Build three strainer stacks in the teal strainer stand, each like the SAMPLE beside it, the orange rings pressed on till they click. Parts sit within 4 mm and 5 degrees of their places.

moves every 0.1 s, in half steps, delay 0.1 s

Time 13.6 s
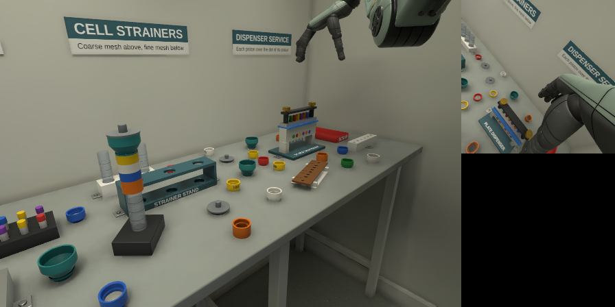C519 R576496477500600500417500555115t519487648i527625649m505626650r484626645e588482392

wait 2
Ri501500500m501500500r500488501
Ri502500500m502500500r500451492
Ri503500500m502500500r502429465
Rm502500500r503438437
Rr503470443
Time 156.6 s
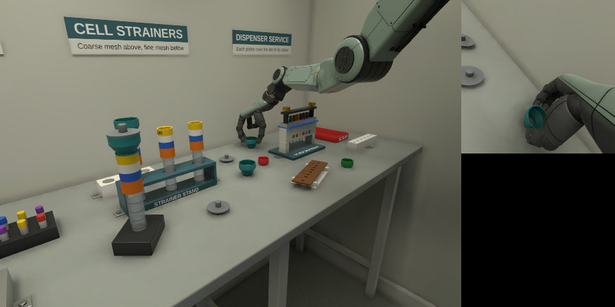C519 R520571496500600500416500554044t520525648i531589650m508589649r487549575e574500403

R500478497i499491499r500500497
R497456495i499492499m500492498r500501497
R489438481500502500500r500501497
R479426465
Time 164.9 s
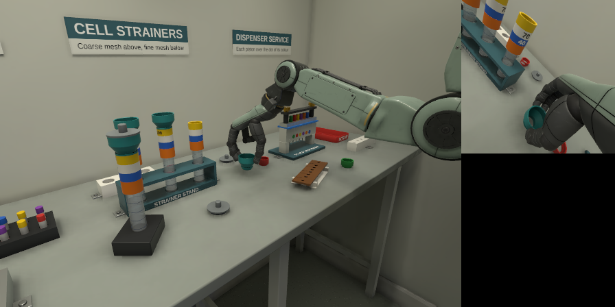C519 R511564430500600500419500558044t520524648i531587650m508587650r487549572e588526348

R482404494r500501497
R473402492
R466404486
R460406483r500502498
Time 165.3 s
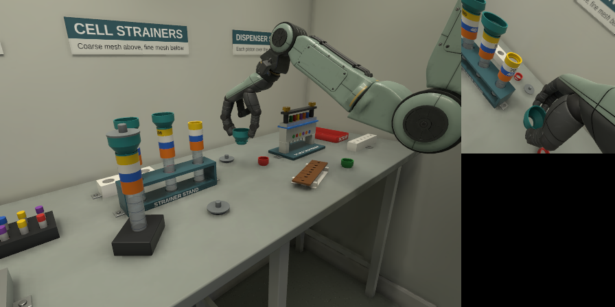C519 R505540427500600501419500558044t520524648i531587650m508588650r487550569e581524355

R452412477497498500500
R444420471497496500500
R435430466500496500500
R427444463500496500500
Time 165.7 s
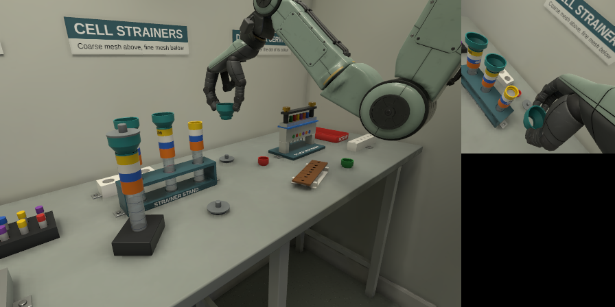C519 R495524422500600500418500557044t520524648i531587650m508588650r487552567e572521361

R421472461500496500500
R423500465500496500500
R446520478499496502500
R473528492
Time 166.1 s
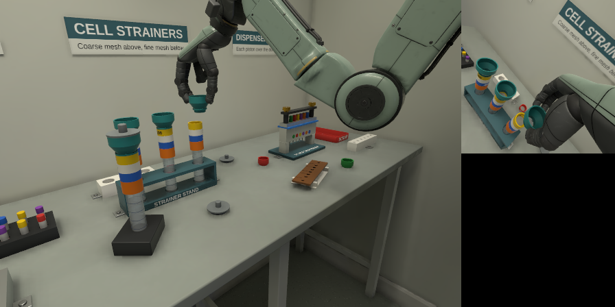C519 R478520414501600500416500554044t520524648i531587650m508588650r487552567e560517363

R491522498
hold
hold
hold
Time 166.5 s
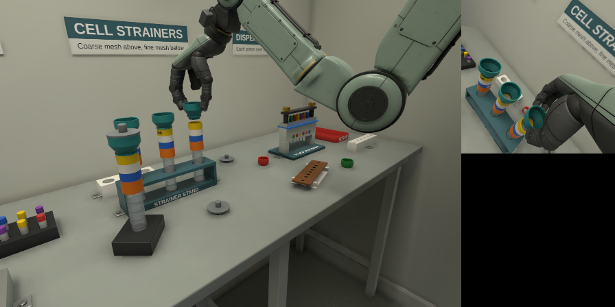C519 R476523413500600500416500554044t520524648i531587650m508588650r487552567e560517362

R502508501
R502514501
R502514501t500515497
R500512500
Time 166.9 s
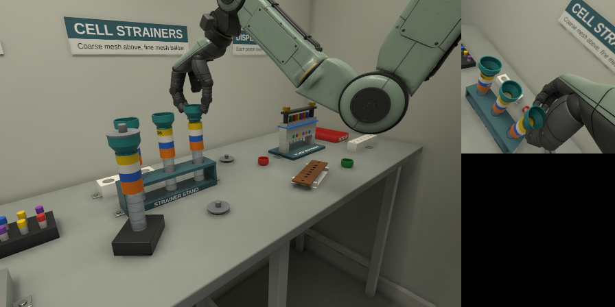C519 R476525414500600500416500554044t520524648i531587650m508588650r487552567e561518361

R500512500
R500512500
hold
hold
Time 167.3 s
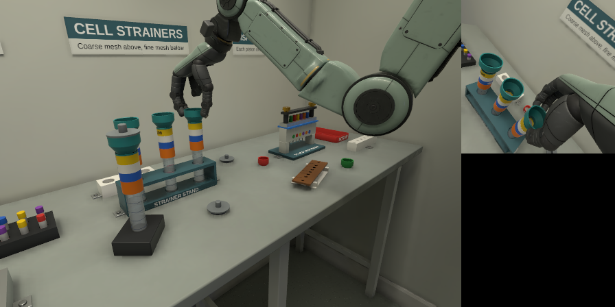C519 R476528414500600500416500554044t519525648i531587650m508588650r487552567e563518361

hold
Rt500511498i500494499m500494498
R500500500t500504500i500498500m500498500
Rt500499500i500501500m500501500
R500498500
R500494500i500501500m500501500
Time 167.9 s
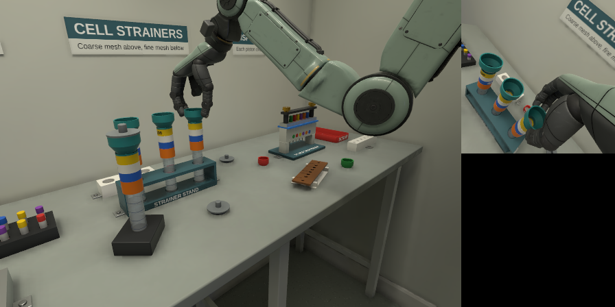C519 R476527414500600500416500554046t519523649i531588650m508588650r487552567e562518361

R500486500t500499500i500501500m500501500
R500468500t500497500i500503500m500503500
R500454500t500493500i500508500m500508500r500498504
R500466500t500492500i500509500m500509500r500497507
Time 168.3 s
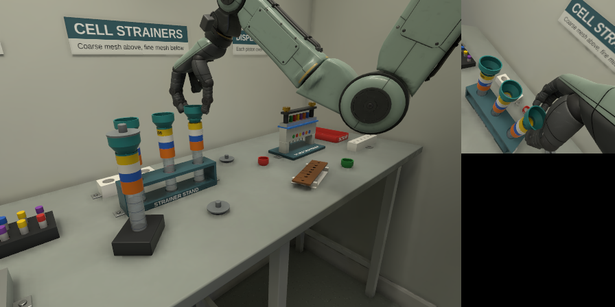C519 R476522414500600500416500554051t519521648i531591650m508591650r487552567e560517363

Rm500506500r500497509
Rr500498508
hold
Rr500500503
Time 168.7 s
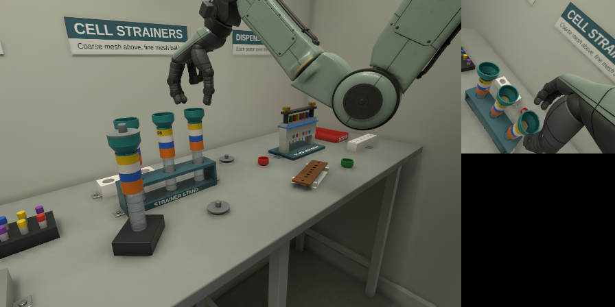C519 R476520414500600500416500554065t519514648i531598650m508598650r487548576e559516363

hold
Rt500497501i498505501m499493497
Rt500488501i495514501m498474485r500500501
Rt500480500i493521500m499459463
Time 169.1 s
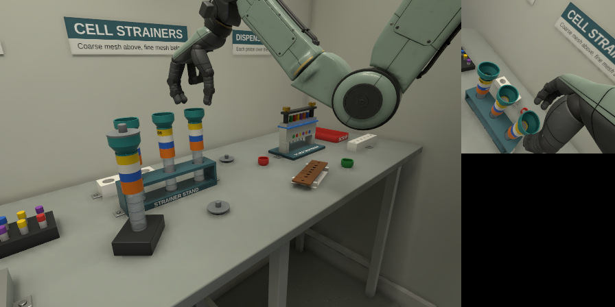C519 R476520414500600500416500554066t519513649i531600650m508597649r487548579e559516363

Rt501478499i493521498m500465452
Rt501484498i493513497m502480461
hold
Rm501497492
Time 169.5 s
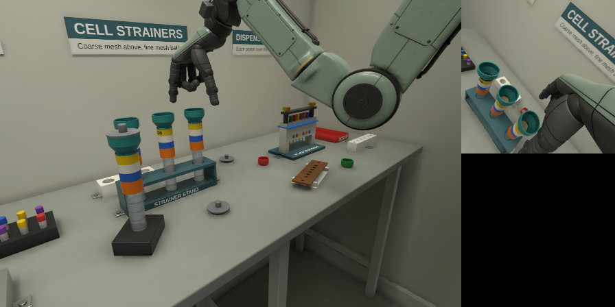C519 R476520414500600500416500554080t520490648i522624649m507554601r487548580e559516363

Rm500499493
hold
Rt500505501i500495501
R501494511t500508501i500490502
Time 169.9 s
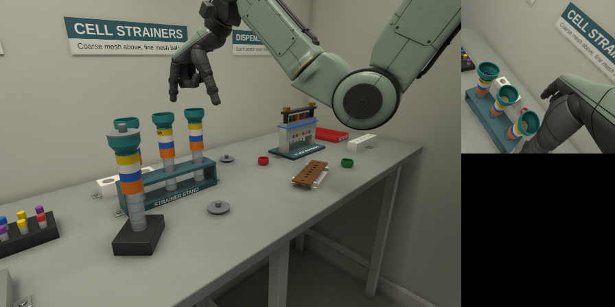C519 R476520414500600500416500554082t520487648i520625648m508552590r487548580e559516363

R502488527500502500500t500511501i500488502
R506494541t499511500i499488500
R514508547500504500500t499511500i499489500
R520516546500506500500t500511500i500490500
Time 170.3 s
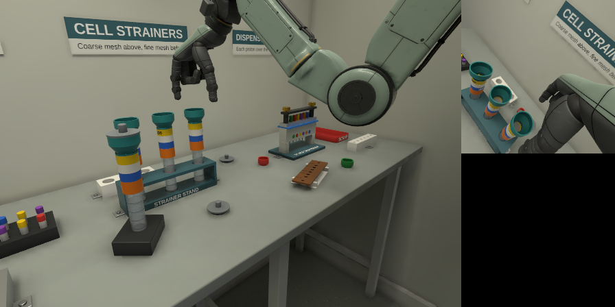C519 R477518419500600500416500555064t520498649i520612650m508552590r487548580e558515366

R521522545t500511500i500490500
R521526542500504500500t500511500i500489500
R520528539500506500500t500511500i500489500
R521530537t500510500i500489500
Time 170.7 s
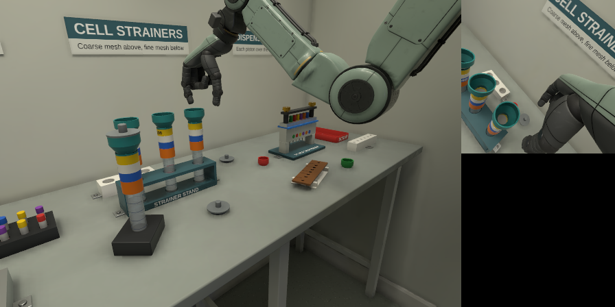C519 R481524430500600499419500558042t519513649i519597650m508552590r487548580e561515369

R523532536503504500500t500510500i501489500
R520534536503504500500t500509500i501489500m500501500
R520534536500504500500t500509500i500495500
R518534535500504500500t500508500i500495500
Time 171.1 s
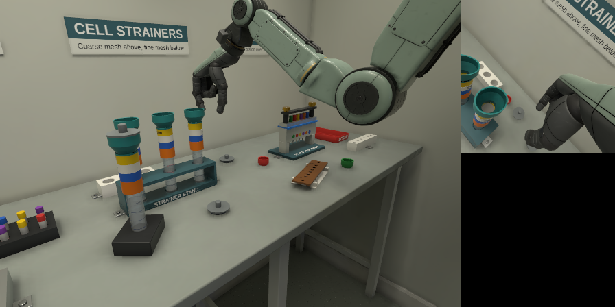C519 R486530437500600500420500560026t519524649i520586650m508552589r487548580e564516370

R518534535t500501499i500496499
R517536534502502501500t500499500i500499500
R517536534502504501500t500501500i500499500
R517538534t500503500i500497500
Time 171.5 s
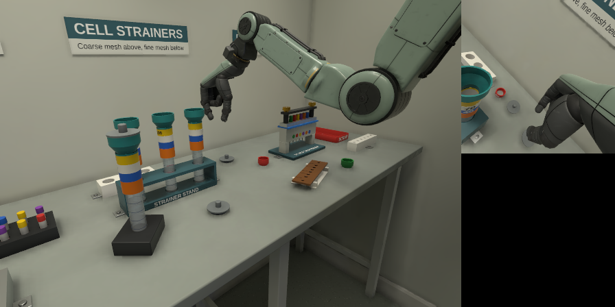C519 R489538445500600500421500562019t519529648i520581650m508553589r487548580e567517371

R517538534t501500500i499500500
R514540531t500502500i500499500
R511540531t500505499i500496499m500500499r500500499
R509542530t499500500i500499500m500499500r499500500
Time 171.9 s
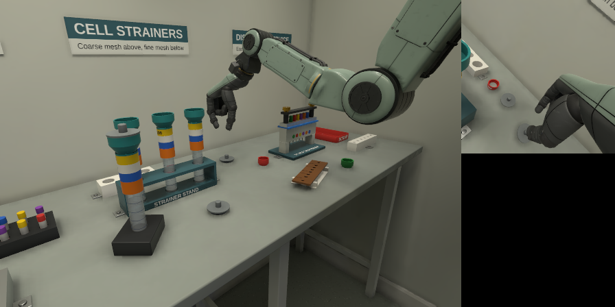C519 R493547453500600500422500563017t520530649i520581650m508553590r487548580e569517373

R509542527t499500500i500501500m500500501r500500501
R507544523t500499501m500500501r500500501
R502548520i500501500
R500546513
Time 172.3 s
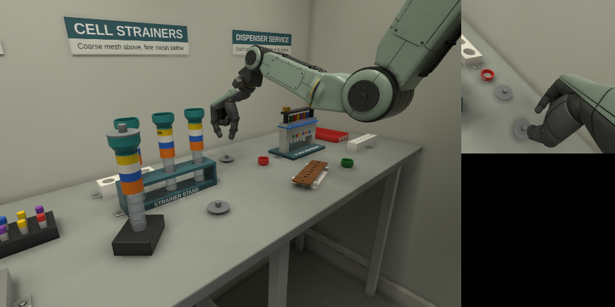C519 R495557459500600500422500563016t519531649i520580650m508552590r487548580e570516375

R501540506
R500526503
R502510501
hold
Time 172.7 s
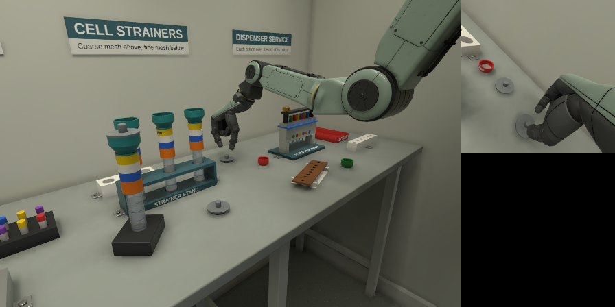C519 R495566461500600500422500563015t519532649i520580650m508552590r487548580e570516375

hold
R500518500t500502499
R499534502t500506499i500497500
R499538502t500506500i500496500
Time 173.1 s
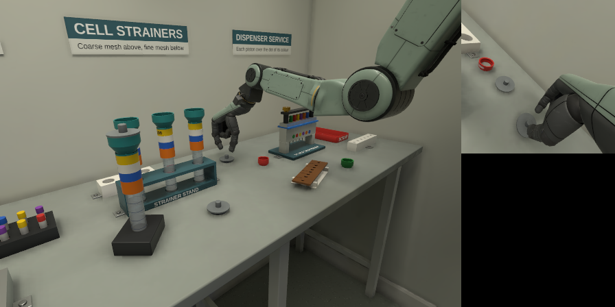C519 R495569461500600500422500563014t519533649i520580650m508552590r487548580e570516375

R499532502t500504500i500496500
R500518500t500503500i500496500
Rt500504500i501496500
Ri501496500
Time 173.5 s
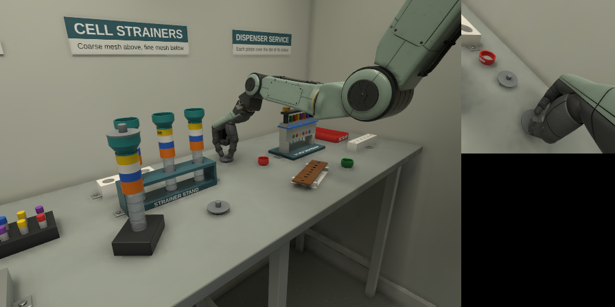C519 R495574461500600500422500563006t520538649i521575650m508552590r487548580e570516375

Rt500504500i501496500
Rt500504500i500496500
Rt500504500i500496500
Rt500501499i500499499
